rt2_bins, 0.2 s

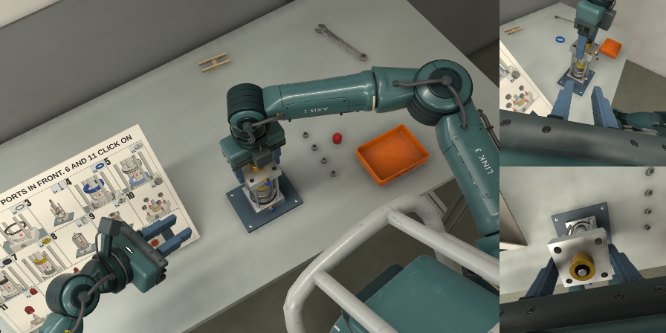R 491 -11 153, 0 1 -100, 1 -100 -1, 70. L 422 180 223, 30 -83 -47, -94 -34 0, 28. Base. Camera 43 138 1019, 46 -14 -88, -47 -88 -11

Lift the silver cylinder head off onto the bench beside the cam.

0 128 128 151 128 128 128 117 128 128 128 128 128 128 189 128 128 128
